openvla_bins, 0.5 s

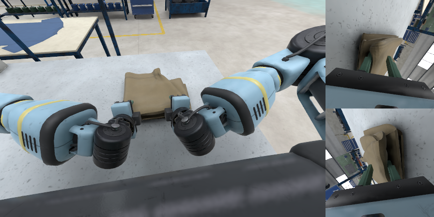R 38 -19 431, -15 -36 92, 3 93 37, 40. L -121 1 422, -8 -35 93, -10 -93 -36, 40. Base. Head -8 55. Camera 410, 0 -57 -82

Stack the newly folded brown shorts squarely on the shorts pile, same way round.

128 123 126 128 128 128 117 128 123 126 128 128 128 115 128 128 128 128 128
